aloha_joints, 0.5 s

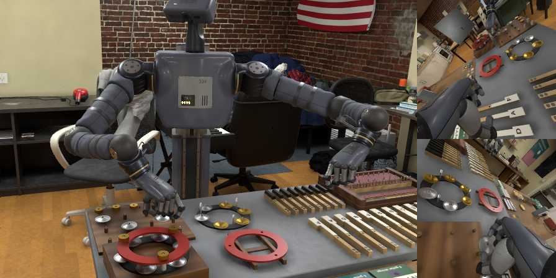R joints 50 30 -47 84 72 -70 -33, 587 -111 57, 1 0 -100, 38 92 1, 23, tips 17 21 106, 17 72 108, 6 44 65, -10 41 59, -22 41 53. L joints 55 63 -46 79 102 -75 -53, 559 385 132, 0 0 -100, -50 87 0, 31, tips 16 -15 107, 16 -79 108, 6 -44 74, -9 -40 66, -21 -39 59. Torso joints 673. Base. Camera 1655 -98 584, -96 9 -27, 9 100 3
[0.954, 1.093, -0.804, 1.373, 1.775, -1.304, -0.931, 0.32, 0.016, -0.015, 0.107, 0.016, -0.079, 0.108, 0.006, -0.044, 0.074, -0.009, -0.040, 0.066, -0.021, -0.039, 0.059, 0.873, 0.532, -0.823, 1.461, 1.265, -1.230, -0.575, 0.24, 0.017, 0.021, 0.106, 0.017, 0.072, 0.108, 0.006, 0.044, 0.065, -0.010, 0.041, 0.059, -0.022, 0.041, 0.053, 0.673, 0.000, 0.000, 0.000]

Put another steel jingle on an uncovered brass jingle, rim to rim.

[0.954, 1.093, -0.804, 1.373, 1.775, -1.304, -0.931, 0.32, 0.016, -0.015, 0.107, 0.015, -0.079, 0.108, 0.006, -0.043, 0.073, -0.009, -0.040, 0.066, -0.021, -0.039, 0.060, 0.891, 0.373, -0.920, 1.571, 1.087, -1.240, -0.326, 0.08, 0.017, 0.024, 0.105, 0.018, 0.068, 0.106, 0.006, 0.044, 0.065, -0.010, 0.041, 0.059, -0.021, 0.041, 0.053, 0.673, 0.000, 0.000, 0.000]
